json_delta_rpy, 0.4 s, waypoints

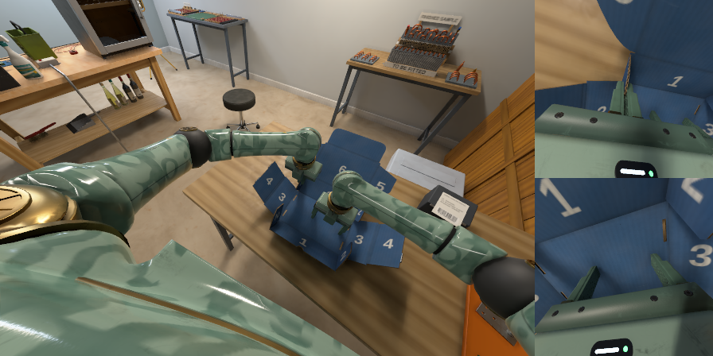R 455 -24 15, 0 0 -100, -16 -99 0, 90. L 545 113 71, 20 -2 -98, -12 -99 0, 3. Base. Camera 124 36 593, 56 29 -78, 46 -89 0

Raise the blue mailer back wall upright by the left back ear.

{"right": {"position": {"x": 0.6, "y": -4.1, "z": -11.7}, "rotation": {"roll": -0.5, "pitch": 0.0, "yaw": -1.3}}, "left": {"position": {"x": -50.2, "y": 4.3, "z": -18.9}, "rotation": {"roll": -0.1, "pitch": 1.6, "yaw": -0.3}, "grip": 0.04}, "base": {"forward": 0.0, "left": -0.1, "turn_left": 0.0}}
